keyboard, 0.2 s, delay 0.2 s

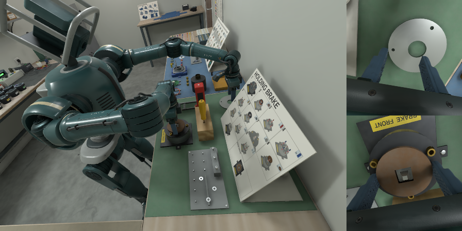R -104 560 590, 0 100 0, 3 0 100, 87. L 203 567 756, 0 100 0, 1 0 100, 53. Base. Camera 637, -13 64 76, 98 20 0

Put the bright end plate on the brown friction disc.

R> x10 L> a6 f7 w13 q10
